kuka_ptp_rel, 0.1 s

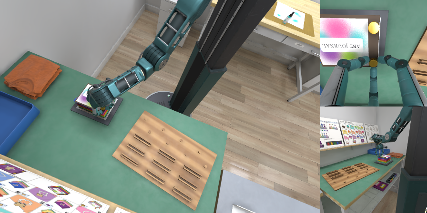R joints -31 34 60 -40 -96 -89, 525 181 98, 0 0 -100, -43 90 0, 25, tips 0 -21 152, 18 10 152, -18 10 152. Torso joints 836. Base. Camera 450 560 863, -25 -39 -89, -96 25 15

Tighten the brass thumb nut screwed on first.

PTP_REL {A1 0.42, A2 -2.45, A3 4.20, A4 2.17, A5 5.27, A6 -9.63}
GRIP(27.7)
SET_thumb({thumb_x 0.0, thumb_y -1.0, thumb_z 0.5})
